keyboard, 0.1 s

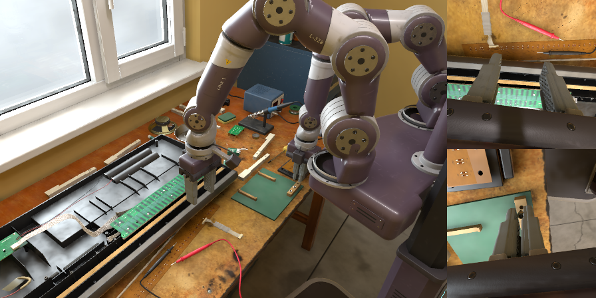R 274 741 927, 1 100 0, 81 0 -59, 8. L -36 605 681, 0 100 0, -67 0 -75, 50. Base. Camera 1553, 2 57 82, 100 -4 0

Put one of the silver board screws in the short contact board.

R> r3 w5 x1
